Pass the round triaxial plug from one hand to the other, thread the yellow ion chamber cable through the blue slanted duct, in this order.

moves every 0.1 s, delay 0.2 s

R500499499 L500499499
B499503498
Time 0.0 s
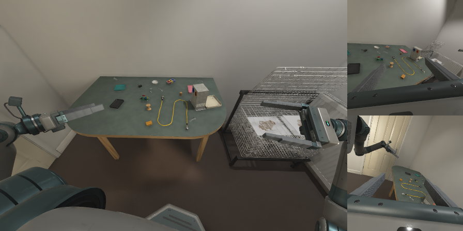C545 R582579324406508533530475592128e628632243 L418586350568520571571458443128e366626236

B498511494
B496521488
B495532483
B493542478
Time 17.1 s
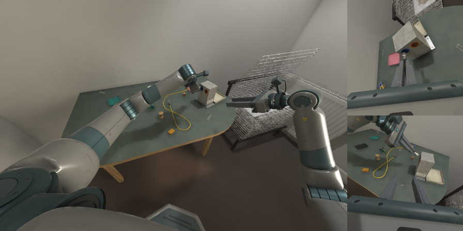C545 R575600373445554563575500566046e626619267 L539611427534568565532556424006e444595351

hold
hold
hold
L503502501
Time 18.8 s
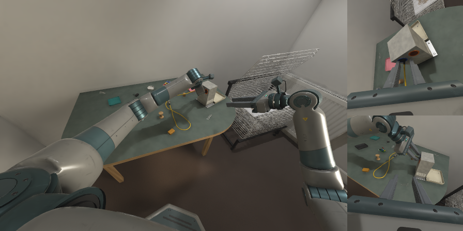C545 R575600373445554563575500566046e626619267 L549619433533569565533556424030e454595350

hold
L489497497501503498509
L478496494501506496515
L465498492502511493500
L457500492503515491503
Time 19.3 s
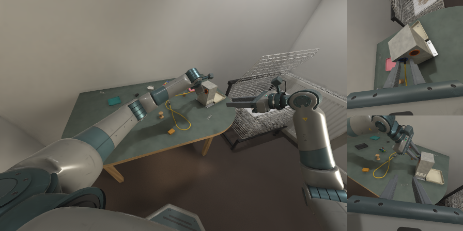C545 R575600373445554563575500566046e626619267 L547618433535568565532556424043e453595350

L453504494503517490500
L452506497504518490500
L458507498503516491500
L465505499503513492500
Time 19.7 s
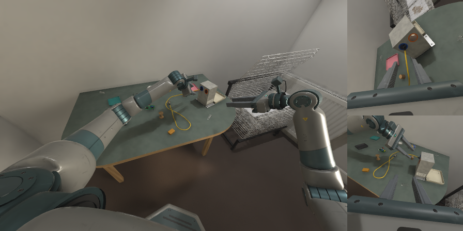C545 R576600373445554563575500566046e626619267 L536619431548563561526556421048e434600348

L478502499502509495500
L488500499501504497503
hold
hold
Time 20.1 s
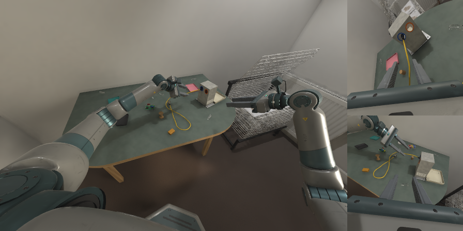C545 R576600373445554563575500566046e626619267 L524621431563556554518557420048e417602343

hold
hold
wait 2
L498510500502503502489
L497519501503504504483
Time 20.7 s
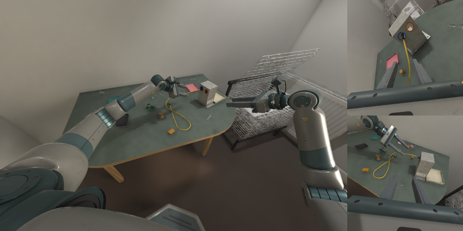C545 R576600373445554563575500566046e626619267 L523621431564556553518556419051e415602343

L497522502503504503500
L498515501
L499508500
hold
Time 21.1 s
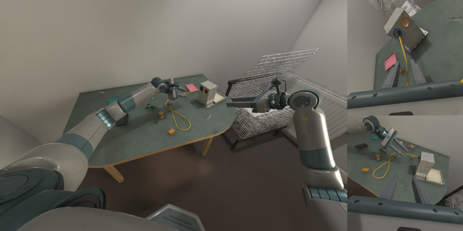C545 R576600373445554563575500566046e626619267 L522626431564556552514559420034e415603342

hold
L500499499500500500466
hold
hold
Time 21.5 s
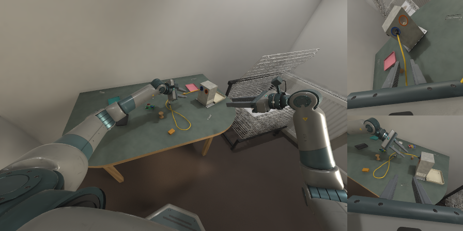C545 R576600373445554563575500566046e626619267 L522628431564556552513559421034e415604342

hold
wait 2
L501489498501499504500
L501478498502498508500
L503463497503497513500
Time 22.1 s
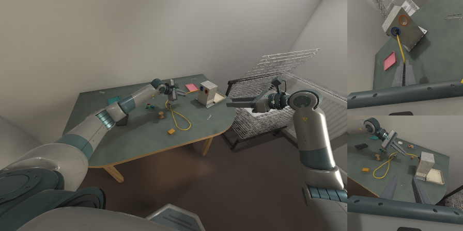C545 R576600373445554563575500566046e626619267 L522628431564556552513559421004e415604342

L505454496504496516500
L508451496505495519500
L513455497505494520500
L521470499504493516500
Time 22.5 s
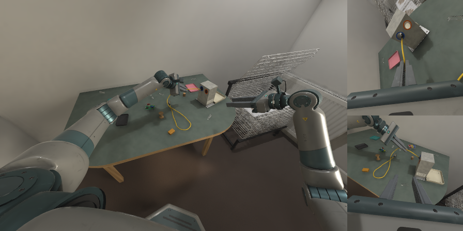C545 R576600373445554563575500566046e626619267 L524617431554562556507563423004e418597346

L529487501502493510500
L533505502502493505500
L534514503502494502500
L534520503502495501500
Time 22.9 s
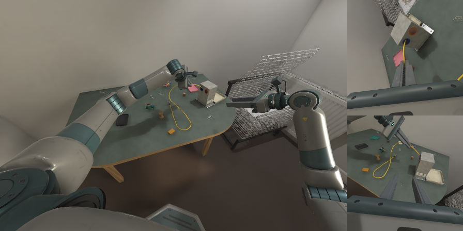C545 R576600373445554563575500566046e626619267 L531608431539568562502567426004e430588352

L533520503501496500500
L530519502501496500500
L524516501501497500526
L515510500
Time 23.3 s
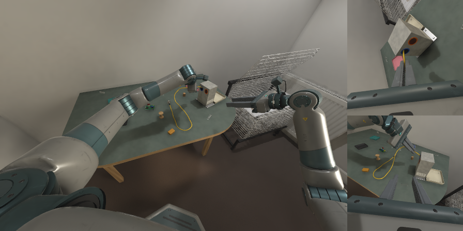C545 R575600373445554563575500566046e626619267 L542614432534568565505568427004e443589353

L507504500
hold
hold
hold
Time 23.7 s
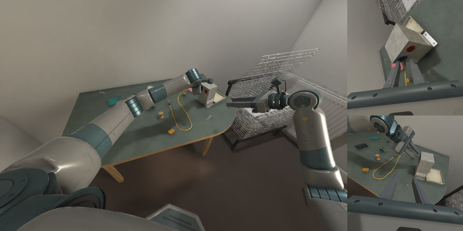C545 R575600373445554563575500566046e626619267 L547618433532567566506569427030e450591352

hold
hold
hold
hold
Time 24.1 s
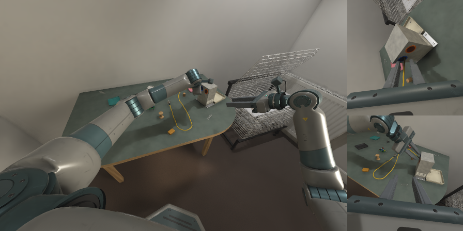C545 R575600373445554563575500566046e626619267 L547618433533567566506569428030e450591352

hold
hold
L489497496499501497509e488507498
L477496493498503492515
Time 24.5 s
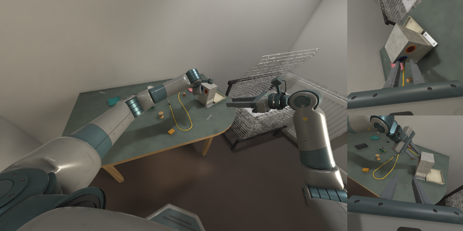C545 R575600373445554563575500566046e626619267 L547618433533567566506569428030e450591352

L464497493496505487500
L456500496495507483503
L452504501495508481500
L452507504495508481500
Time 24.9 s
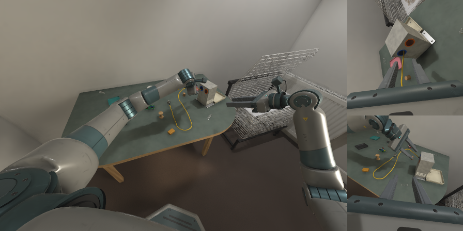C545 R575600373445554563575500566046e626619267 L540617431541566563510566425048e442594351

L457507505495507483500
L465505505496506485500
L477503503
L488501501499502495503
